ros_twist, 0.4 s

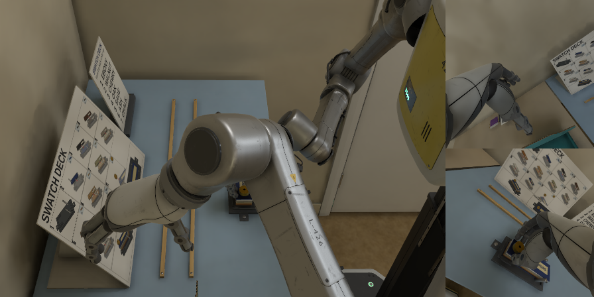R 429 -117 64, 0 -1 -100, 100 5 0, 34, tips 14 25 134, 26 76 136, 7 76 135, -11 44 70. L 617 302 478, 0 0 -100, -100 0 0, 104, tips 9 10 133, 25 -112 135, 6 -113 135, -11 -113 131. Base. Camera 527 689 1076, -3 -69 -73, -100 2 2

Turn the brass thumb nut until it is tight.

right_twist: {linear: {x: 0.002, y: -0.004, z: 0.000}, angular: {x: -0.01, y: 0.02, z: 1.93}}
right_gripper: {position: 0.035}
right_thumb: {thumb_x: 0.000, thumb_y: 0.000, thumb_z: 0.000}
right_index: {index_x: 0.000, index_y: 0.000, index_z: 0.000}
right_middle: {middle_x: 0.000, middle_y: 0.000, middle_z: 0.000}
right_ring: {ring_x: 0.000, ring_y: 0.000, ring_z: 0.000}
left_twist: {linear: {x: 0.001, y: -0.004, z: 0.001}, angular: {x: 0.00, y: 0.00, z: 0.00}}
left_gripper: {position: 0.104}
left_thumb: {thumb_x: 0.000, thumb_y: 0.000, thumb_z: 0.000}
left_index: {index_x: 0.000, index_y: 0.000, index_z: 0.000}
left_middle: {middle_x: 0.000, middle_y: 0.000, middle_z: 0.000}
left_ring: {ring_x: 0.000, ring_y: 0.000, ring_z: 0.000}
cmd_vel: {linear: {x: 0.000, y: 0.000}, angular: {z: 0.000}}
